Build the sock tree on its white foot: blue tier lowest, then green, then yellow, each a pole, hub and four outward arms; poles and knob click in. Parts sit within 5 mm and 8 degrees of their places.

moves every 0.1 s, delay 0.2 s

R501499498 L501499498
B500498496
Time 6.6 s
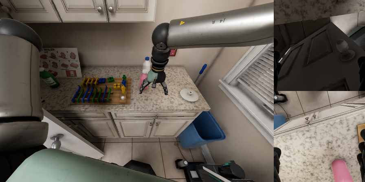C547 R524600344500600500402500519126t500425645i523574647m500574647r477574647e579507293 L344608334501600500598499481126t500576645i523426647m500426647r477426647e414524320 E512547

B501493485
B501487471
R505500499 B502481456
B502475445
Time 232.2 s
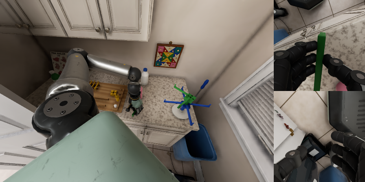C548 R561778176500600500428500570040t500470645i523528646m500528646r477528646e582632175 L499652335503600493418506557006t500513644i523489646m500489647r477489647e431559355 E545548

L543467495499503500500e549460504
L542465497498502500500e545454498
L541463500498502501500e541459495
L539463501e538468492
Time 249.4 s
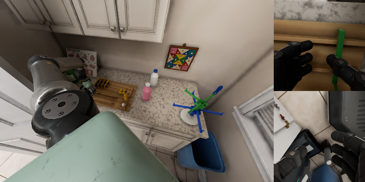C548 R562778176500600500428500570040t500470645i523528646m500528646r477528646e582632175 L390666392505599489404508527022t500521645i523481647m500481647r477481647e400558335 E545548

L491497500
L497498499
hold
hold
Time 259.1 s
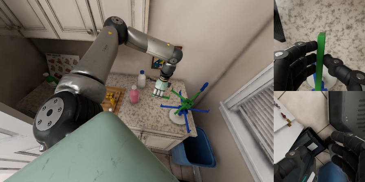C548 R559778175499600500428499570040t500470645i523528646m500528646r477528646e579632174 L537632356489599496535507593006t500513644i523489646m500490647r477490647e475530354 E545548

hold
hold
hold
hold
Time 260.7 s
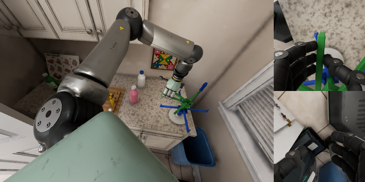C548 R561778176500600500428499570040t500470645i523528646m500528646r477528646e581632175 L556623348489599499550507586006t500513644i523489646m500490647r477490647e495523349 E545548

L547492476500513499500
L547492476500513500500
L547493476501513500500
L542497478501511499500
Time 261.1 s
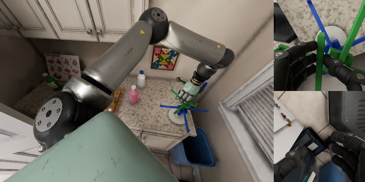C548 R561778176500600500428499570040t500470645i523528646m500528646r477528646e581632175 L577620338489599501566507575006t500513644i523489646m500490647r477490647e514522336 E545548

L535501482500509499500
L522506489500507499500
L510509495
L501506500
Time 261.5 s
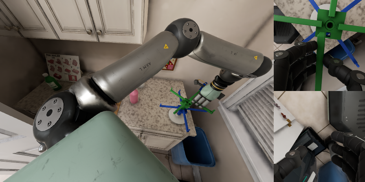C548 R560778177499600500428499570040t500470645i523528646m500528646r477528646e581632176 L596619329489599503578507563006t500513644i523489646m500490647r477490647e531526319 E545548

hold
L498499500
hold
hold
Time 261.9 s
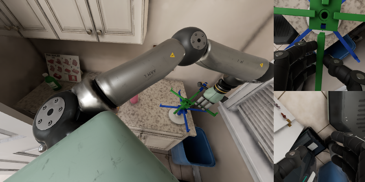C548 R560778176500600500428499570040t500470645i523528646m500528646r477528646e581632176 L600622328490599503579506560006t500513644i523489646m500490647r477490647e534529316 E545548

hold
hold
L496500501
L496500501
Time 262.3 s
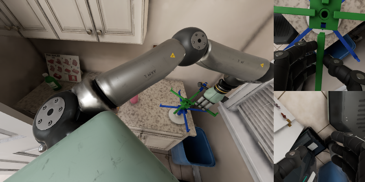C548 R560778176500600500428499570040t500470645i523528646m500528646r477528646e581632176 L600621328490599503579506561006t500513644i523489646m500490647r477490647e534529316 E545548

L497499501
hold
hold
hold
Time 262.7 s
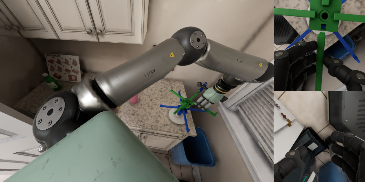C548 R560778176500600500428499570040t500470645i523528646m500528646r477528646e581632176 L599622328490599503579506561006t500513644i523489646m500490647r477490647e534529316 E545548

L497500500500501500500
L496501502499501501500
L496502503499501501500
L496502504
L495502504500501501500
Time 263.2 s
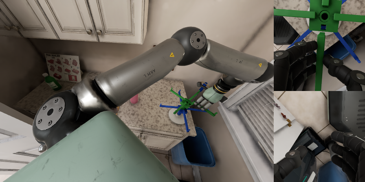C548 R561778176500600500428499570040t500470645i523528646m500528646r477528646e581632176 L599622329489599503580507560006t500513644i523489646m500490647r477490647e534529316 E545548

L495503504499501501500
L496503503
L496503503499501500500
L496504502
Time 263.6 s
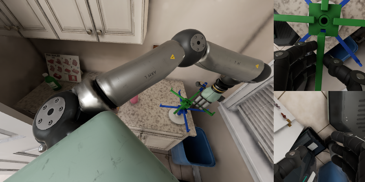C548 R560778176500600500428499570040t500470645i523528646m500528646r477528646e581632176 L598624330488599502581509559006t500513644i523489646m500490647r477490647e534531317 E545548

L497504500
L498504499
L498505499
L498505500t500477488i500514493m500515493
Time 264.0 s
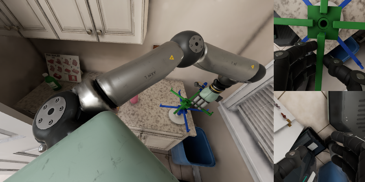C548 R560778176500600500428499570040t500470645i523528646m500528646r477528646e581632176 L597625331488599501581509558006t500513644i523489646m500490647r477490647e534532317 E545548

L498505500
L498504500
L498504500
L498505500
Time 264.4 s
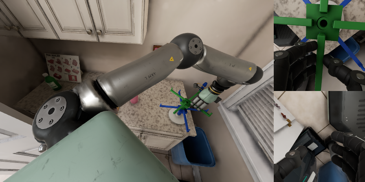C548 R560778176500600500428499570040t500470645i523528646m500528646r477528646e581632176 L597628331488599501581509558006t500513644i523489646m500490647r477490647e534533318 E545548

L498505500
L498504500
L498504500
hold
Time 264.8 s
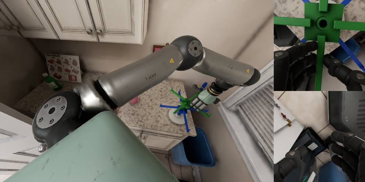C548 R560778176500600500428499570040t500470645i523528646m500528646r477528646e581632176 L598630331488599501581509558006t500513644i523489646m500490647r477490647e534535318 E545548

hold
L497500500
hold
L498500500
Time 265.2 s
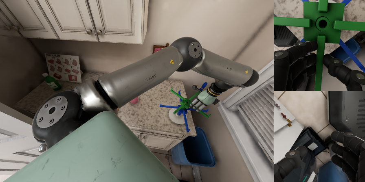C548 R561778176500600500428499570040t500470645i523528646m500528646r477528646e581632176 L598632331488599501581509558006t500513644i523489646m500490647r477490647e535535318 E545548

hold
L497500499500503500500t500481491i500510496m500512495r500512495
L495499497500507500500t500485493i500508497m500510496r500510496
L492498496500512500500t500487494i500507497m500509496r500509496
L490499496500516500500t500489496i500506498m500508497r500508497
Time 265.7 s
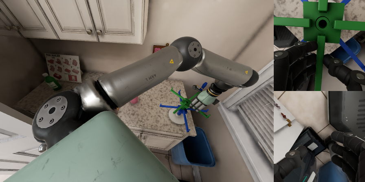C548 R560778176500600500428499570040t500470645i523528646m500528646r477528646e581632176 L597632331488599502583509555006t500513644i523489646m500490647r477490647e535535318 E545548

L489499496500519500500t500490496m500507497r500507497e494494507
L488499496500521500500i500505498r500506497
L487499497499522500500t500491497m500506498r500506498
L487499498499522500500i500504498
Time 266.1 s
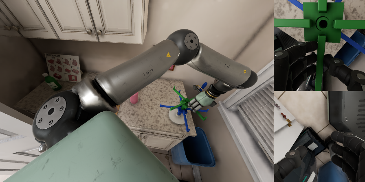C548 R560778176500600500428499570040t500470645i523528646m500528646r477528646e581632176 L594631329489599505594509532007t500514645i523489646m500490647r477490647e532531321 E545548

L487499498500522500500t500492497r500506498e493496509
L488499499500521501500e493499509
L490499500500517500500i500504499r500505498e494496506
L491499501500514500500
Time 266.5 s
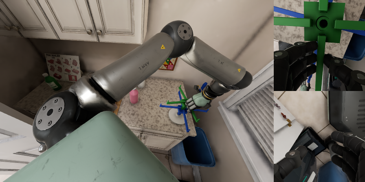C548 R561778176500600500428499570040t500470645i523528646m500528646r477528646e581632176 L589631328491599509600509499008t500515645i523489646m500490647r477490647e528527325 E545548

L493499501500510500500
Lm500506498
hold
hold
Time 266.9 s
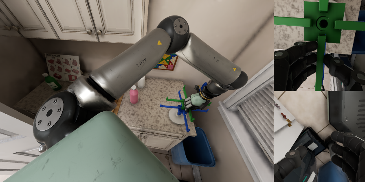C548 R561778176500600500428499570040t500470645i523528646m500528646r477528646e581632176 L586631329492599510598510481008t500515645i523489646m500490647r477490647e525525327 E545548

hold
hold
L499500499
hold
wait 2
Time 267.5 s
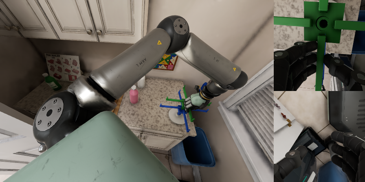C548 R561778176500600500428499570040t500470645i523528646m500528646r477528646e581632176 L587631329492599510598510481008t500515645i523488646m500490647r477490647e525525327 E545548

Lt500496499i500502499m500503499r500503499
Lt500501500i500501500m500501500r500501500
Li500499500m500499500r500499500
hold
Lt500501500i500498500m500499500r500498500
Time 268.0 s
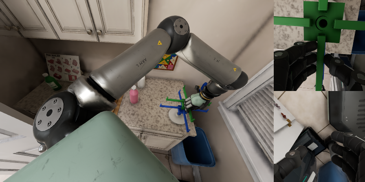C548 R561778176500600500428499570040t500470645i523528646m500528646r477528646e581632176 L587632328492599510598510481009t500516645i523488646m500489647r477490647e525525327 E545548

Lm500498500
Lt500505500i500495500m500494500r500495500
Lt500506499i500495500m500493499r500492499
Lt500504499r500493499
Lt500501500
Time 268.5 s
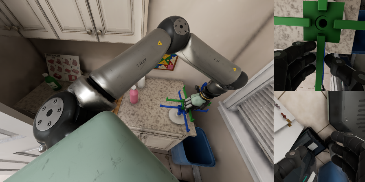C548 R561778176500600500428499570040t500470645i523528646m500528646r477528646e581632176 L587632328492599510598510481016t500518645i523485646m500485647r477486647e525525327 E545548

Lr500498500
Li500499500
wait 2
L498496500
L498492500
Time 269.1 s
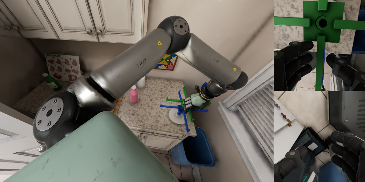C548 R561778176500600500428499570040t500470645i523528646m500528646r477528646e581632176 L587632328492599510598510481022t500521645i523481646m500481646r477481646e525525327 E545548

L498487500
L498483500
L498482500
L498486500
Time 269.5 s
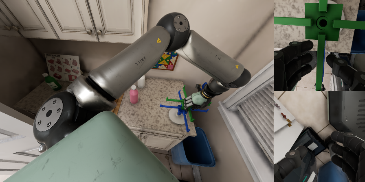C548 R561778176500600500428499570040t500470645i523528646m500528646r477528646e581632176 L587628328492599510598510481022t500521645i523481646m500481646r477481646e524523327 E545548

L499491499
hold
L498499500
hold
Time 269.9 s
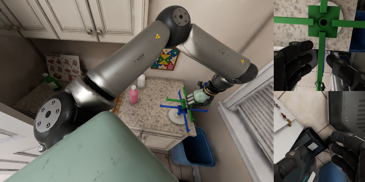C548 R561778176500600500428499570040t500470645i523528646m500528646r477528646e581632176 L587623328492599510598510481022t500521645i523481646m500481646r477481646e523520326 E545548

hold
Lt500503501i500496502m500497501r500496502
Lt500516504i500481504m500484504r500481504
Lt500533505i500453502m500465504r500453502
Lt500547500i500434490m500453500r500434490
Lt500543496i500441484m500459496r500442484
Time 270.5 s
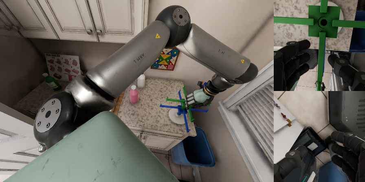C548 R561778176500600500428499570040t500470645i523528646m500528646r477528646e581632176 L587623328492599510598510481037t500527647i523471650m500473649r477471650e523520326 E545548

hold
Lt500516496
Li500489491r500488491
Li500492493r500491493
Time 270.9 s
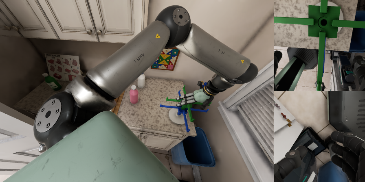C548 R561778176500600500428499570040t500470645i523528646m500528646r477528646e581632176 L587623328492599510598510481125t500571646i523407637m500428647r477408637e523520326 E545548

L498498500t500499499m500502500
L498491500t500495500m500506500
L498482500t500492500m500509500
L497469500500500499500t500490500m500510500
